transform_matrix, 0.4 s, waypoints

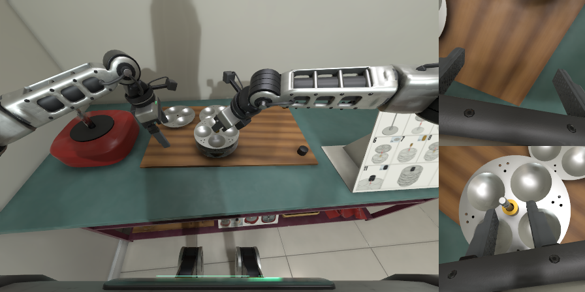R 483 -3 129, 40 43 -81, 74 -67 0, 36. L 471 181 111, 5 -17 -98, -96 -26 0, 109. Base. Head 0 50. Camera 117 0 454, 64 0 -77, 0 -100 0
right matrix: 0.541 0.741 0.398 0.483 0.600 -0.672 0.434 -0.003 0.589 0.004 -0.808 0.129; gripper: 0.036
left matrix: 0.260 -0.965 0.046 0.471 -0.950 -0.264 -0.168 0.181 0.174 0.000 -0.985 0.111; gripper: 0.109
base: 0.000 0.000 0.000
head: -0.001 0.872

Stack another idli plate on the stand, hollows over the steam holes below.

right matrix: 0.527 0.755 0.389 0.535 0.612 -0.655 0.443 -0.006 0.590 0.004 -0.808 0.185; gripper: 0.084
left matrix: 0.260 -0.965 0.046 0.471 -0.950 -0.264 -0.168 0.181 0.174 0.000 -0.985 0.116
